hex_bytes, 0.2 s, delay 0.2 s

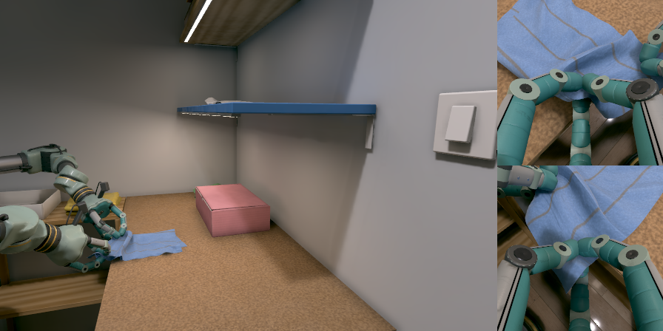R -375 367 752, 37 57 73, 64 41 -65, 0, tips 0 -8 144, 7 1 143, -8 4 145. L -371 353 844, 73 57 -38, -14 -41 -90, 1, tips 0 10 144, 7 -1 143, -8 -3 143. Base. Camera 385, 0 17 99, 100 -1 0

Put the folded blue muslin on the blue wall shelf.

800800800800800800E4C80080080080080080080080080082280D7FE800800800DD78008A383D8B978F85874A78A857800800800
